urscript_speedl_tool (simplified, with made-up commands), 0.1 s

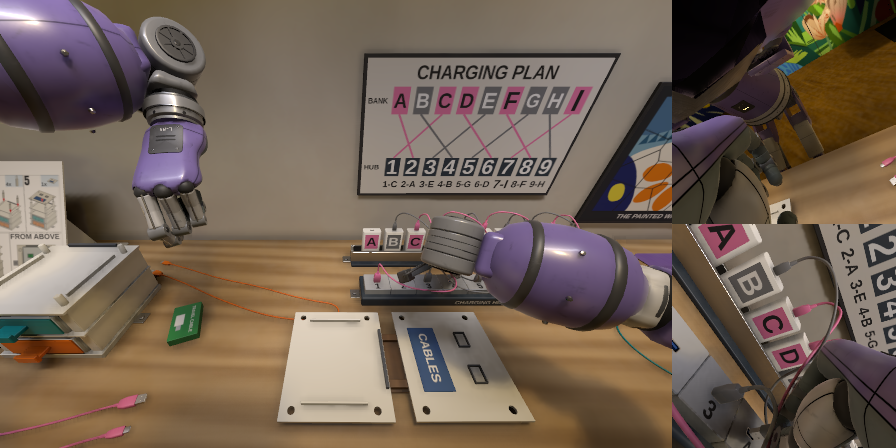R 256 362 383, 54 84 8, 5 -12 99, 0, tips 14 38 125, 16 55 126, 6 44 63, -10 42 56. L -202 187 265, 0 100 0, -23 0 97, 15, tips 17 -25 107, 17 -68 108, 7 -43 74, -10 -40 66. Base. Head 0 33. Camera 440, 0 54 84, 100 0 0

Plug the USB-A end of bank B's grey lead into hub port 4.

right: speedl(in_tool([0.002, -0.001, 0.004, 0.00, 0.00, 0.00]), a=5)
right: rq_move(255)
right: set_thumb([0.000, 0.000, 0.000])
right: set_index([0.000, 0.000, 0.000])
right: set_middle([0.000, 0.000, 0.000])
right: set_ring([0.000, 0.000, 0.000])
left: speedl(in_tool([0.000, 0.000, 0.000, 0.00, 0.00, 0.00]), a=5)
left: rq_move(215)
left: set_thumb([0.000, 0.000, 0.000])
left: set_index([0.000, 0.000, 0.000])
left: set_middle([0.000, 0.000, 0.000])
left: set_ring([0.000, 0.000, 0.000])
set_base([0.000, 0.000, 0.00])
set_head([0.00, 0.00])
